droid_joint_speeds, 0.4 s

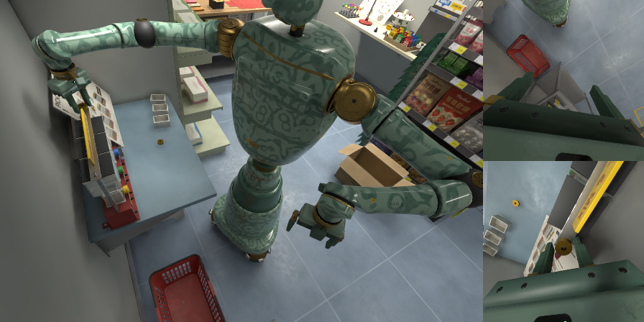R joints 83 56 -71 61 120 -117 113, 525 -494 1096, 0 1 -100, 94 35 1, 38. L joints 40 86 -52 134 107 -98 98, 295 357 1025, 0 -1 -100, -34 94 -1, 110. Torso joints 428. Base. Camera 679 347 1680, -52 -37 -77, -68 73 10

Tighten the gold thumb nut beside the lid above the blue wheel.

[-0.15, -0.03, 0.29, 0.00, -0.08, -0.13, -1.97, 0.65, 0.00, 0.00, 0.00, 0.00, 0.00, 0.00, 0.00, 0.00, 0.000, 0.000, 0.000, 0.000]
